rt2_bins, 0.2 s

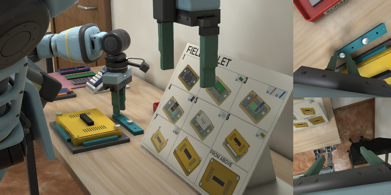R 365 -404 1102, -1 -1 -100, 0 -100 1, 110. L 531 311 798, -1 1 -100, -73 -68 0, 28. Base. Camera 21 -1011 1283, 40 87 -31, 90 -43 -3

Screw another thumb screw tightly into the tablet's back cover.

0 128 128 128 128 128 128 0 128 128 122 128 128 128 189 128 128 128
